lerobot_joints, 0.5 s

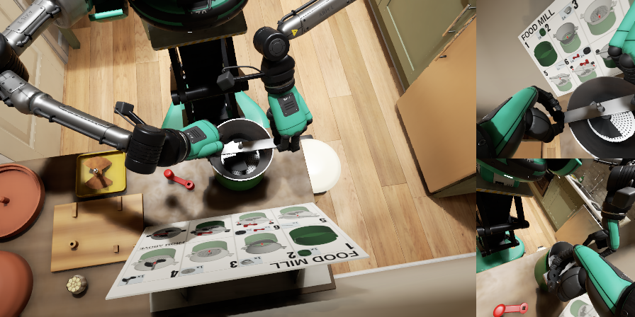R joints 110 41 -98 94 132 -75 -70, 451 -66 139, 0 -2 -100, -47 88 -2, 17, tips 15 30 124, 24 63 125, 6 62 125, -10 40 61, -21 39 55. L joints 134 43 -117 127 71 -77 97, 465 112 141, -1 2 -100, -98 -22 0, 17, tips 16 -32 123, 24 -65 125, 5 -63 124, -10 -41 59, -21 -40 53. Torso joints 218. Base. Camera 736 -51 800, -35 9 -93, 24 97 0
{"right_j1.pos": 110.3, "right_j2.pos": 40.9, "right_j3.pos": -97.9, "right_j4.pos": 94.3, "right_j5.pos": 132.3, "right_j6.pos": -75.4, "right_j7.pos": -70.1, "right_grip.pos": 18, "right_thumb_x.pos": 14.6, "right_thumb_y.pos": 30.0, "right_thumb_z.pos": 123.7, "right_index_x.pos": 23.6, "right_index_y.pos": 63.2, "right_index_z.pos": 125.0, "right_middle_x.pos": 5.9, "right_middle_y.pos": 61.7, "right_middle_z.pos": 124.5, "right_ring_x.pos": -9.8, "right_ring_y.pos": 40.0, "right_ring_z.pos": 60.7, "right_little_x.pos": -20.7, "right_little_y.pos": 39.2, "right_little_z.pos": 54.7, "left_j1.pos": 133.8, "left_j2.pos": 43.3, "left_j3.pos": -116.9, "left_j4.pos": 127.0, "left_j5.pos": 71.4, "left_j6.pos": -76.9, "left_j7.pos": 96.9, "left_grip.pos": 18, "left_thumb_x.pos": 16.1, "left_thumb_y.pos": -31.8, "left_thumb_z.pos": 123.3, "left_index_x.pos": 23.9, "left_index_y.pos": -65.0, "left_index_z.pos": 125.3, "left_middle_x.pos": 5.3, "left_middle_y.pos": -63.0, "left_middle_z.pos": 123.7, "left_ring_x.pos": -9.8, "left_ring_y.pos": -40.7, "left_ring_z.pos": 58.5, "left_little_x.pos": -21.2, "left_little_y.pos": -39.9, "left_little_z.pos": 53.3, "t1.pos": 217.9, "forward.pos": 0.0, "left.pos": 0.0, "turn_left.pos": 0.0}

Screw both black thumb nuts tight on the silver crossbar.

{"right_j1.pos": 126.3, "right_j2.pos": 52.9, "right_j3.pos": -113.4, "right_j4.pos": 118.6, "right_j5.pos": 105.4, "right_j6.pos": -44.6, "right_j7.pos": -2.4, "right_grip.pos": 2, "right_thumb_x.pos": 16.9, "right_thumb_y.pos": 49.1, "right_thumb_z.pos": 117.7, "right_index_x.pos": 22.6, "right_index_y.pos": 53.1, "right_index_z.pos": 122.1, "right_middle_x.pos": 5.6, "right_middle_y.pos": 54.3, "right_middle_z.pos": 121.2, "right_ring_x.pos": -9.8, "right_ring_y.pos": 41.2, "right_ring_z.pos": 56.8, "right_little_x.pos": -20.8, "right_little_y.pos": 40.3, "right_little_z.pos": 52.2, "left_j1.pos": 130.3, "left_j2.pos": 59.4, "left_j3.pos": -116.7, "left_j4.pos": 123.7, "left_j5.pos": 89.3, "left_j6.pos": -47.8, "left_j7.pos": 23.2, "left_grip.pos": 3, "left_thumb_x.pos": 17.0, "left_thumb_y.pos": -47.5, "left_thumb_z.pos": 118.3, "left_index_x.pos": 22.0, "left_index_y.pos": -54.0, "left_index_z.pos": 122.3, "left_middle_x.pos": 5.4, "left_middle_y.pos": -57.3, "left_middle_z.pos": 121.3, "left_ring_x.pos": -9.8, "left_ring_y.pos": -41.7, "left_ring_z.pos": 56.5, "left_little_x.pos": -21.2, "left_little_y.pos": -40.9, "left_little_z.pos": 51.3, "t1.pos": 218.8, "forward.pos": -0.1, "left.pos": 0.0, "turn_left.pos": 0.0}
